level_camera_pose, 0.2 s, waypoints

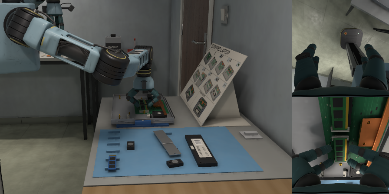R -8 398 1207, 0 100 0, 100 0 7, 33, tips 19 -25 110, 19 24 109, -19 24 109, -19 -25 109. L -409 120 1429, 0 100 0, 44 0 -90, 112, tips 19 66 131, 19 -66 131, -19 -66 131, -19 66 131. Base. Camera 427, 0 28 96, 100 0 0
R498600552500600500600500507033t500500500i500500500m500500500r500500500 L398530607500600500544500410112t500500500i500500500m500500500r500500500 B500500500

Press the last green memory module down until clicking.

Rr500501500
